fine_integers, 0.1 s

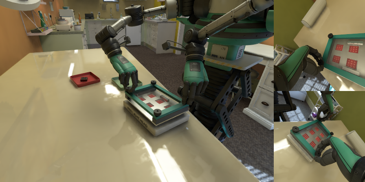R 487 -102 96, 0 -1 -100, -24 97 -1, 17, tips 17 30 125, 24 61 125, 7 62 125, -10 43 57, -22 42 51. L 364 92 95, -1 0 -100, -71 -70 1, 16, tips 14 -30 124, 23 -62 124, 6 -61 124, -10 -43 56, -22 -42 51. Base. Camera 780 372 380, -51 -72 -47, -82 58 1
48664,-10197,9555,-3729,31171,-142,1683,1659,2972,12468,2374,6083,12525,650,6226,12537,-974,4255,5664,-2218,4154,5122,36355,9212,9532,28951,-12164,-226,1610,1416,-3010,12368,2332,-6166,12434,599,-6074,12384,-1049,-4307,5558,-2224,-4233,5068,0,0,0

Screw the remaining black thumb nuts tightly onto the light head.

48874,-10162,9878,3167,31250,-10,204,1519,4026,12165,2297,5490,12342,639,5726,12338,-1002,4288,5676,-2159,4165,5135,36453,9196,9491,25305,-18480,-76,108,1829,-5326,11555,2171,-5046,12051,584,-5410,12096,-1024,-4248,5568,-2183,-4231,5059,-5,-3,0
